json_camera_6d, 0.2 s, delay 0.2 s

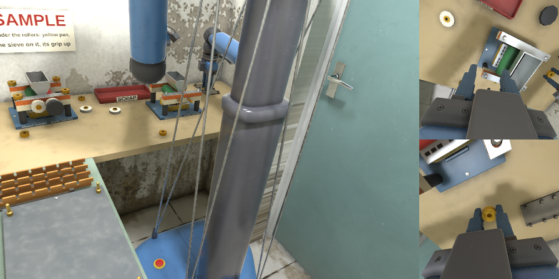R -13 -236 1350, -12 85 52, -31 -53 79, 27. L -205 -285 1141, -13 79 61, 72 -35 60, 46. Base. Camera 572, 12 -85 -51
{"right": {"position": [-0.013, -0.236, 1.350], "rotation": [-0.942, 0.064, -0.330, -0.313, -0.526, 0.791], "gripper": 0.027}, "left": {"position": [-0.205, -0.285, 1.141], "rotation": [-0.683, -0.511, 0.522, 0.720, -0.348, 0.601], "gripper": 0.046}, "base": [0.000, 0.000, 0.000]}

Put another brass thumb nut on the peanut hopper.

{"right": {"position": [-0.013, -0.236, 1.350], "rotation": [-0.942, 0.065, -0.329, -0.313, -0.525, 0.791], "gripper": 0.000}, "left": {"position": [-0.285, -0.257, 1.090], "rotation": [-0.860, -0.400, 0.317, 0.487, -0.456, 0.745], "gripper": 0.046}, "base": [0.000, 0.000, 0.000]}
